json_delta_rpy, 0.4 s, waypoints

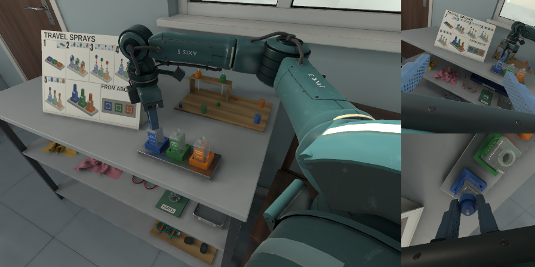R 510 -245 107, 0 0 -100, -96 27 0, 24. L 342 312 284, 71 -70 -7, -70 -71 3, 110. Base. Head -41 40. Camera 93 -56 434, 58 -51 -64, -66 -75 0

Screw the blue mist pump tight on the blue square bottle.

{"right": {"position": {"x": -0.3, "y": -0.5, "z": -0.3}, "rotation": {"roll": -0.1, "pitch": -0.3, "yaw": -14.6}, "grip": 0.00}, "left": {"position": {"x": 0.2, "y": -0.1, "z": 0.0}}, "base": {"forward": 0.1, "left": -0.3, "turn_left": 0.0}}
